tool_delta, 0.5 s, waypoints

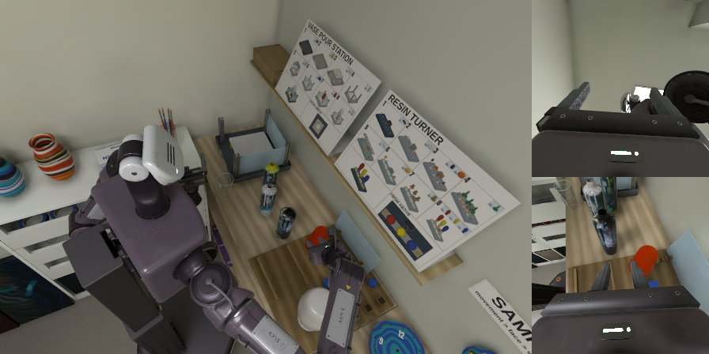R 267 963 487, -18 69 70, 95 -5 30, 36. L -199 745 648, 0 -100 0, -93 0 -37, 110. Base. Camera 1174, 7 78 63, 100 -9 0

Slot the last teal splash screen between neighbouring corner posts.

R438639524488531493500 L499499500 B500500500
